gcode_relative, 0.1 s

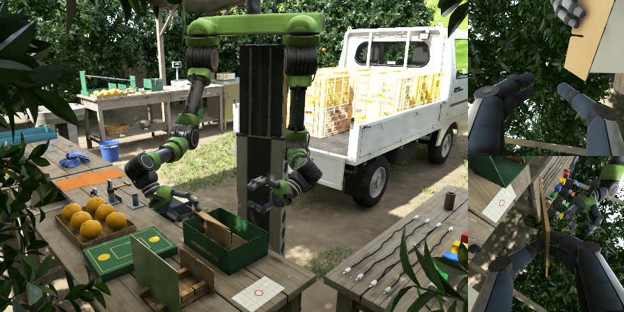R 632 39 1078, -24 92 -30, -52 14 84, 0, tips 0 -8 145, 12 6 146, -12 5 147. L 571 210 1137, 79 -59 17, 22 2 -98, 32, tips 0 25 146, 12 -24 147, -12 -24 147. Base. Camera 1523 578 1590, -87 -39 -30, -41 91 -1

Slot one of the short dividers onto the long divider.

T1 G91 G1 X-9.3 Y8.1 Z8.2 A4.1 B4.5 C-0.6 S0.0
T2 G91 G1 X0.0 Y0.0 Z0.0 A0.0 B0.0 C0.0 S31.9
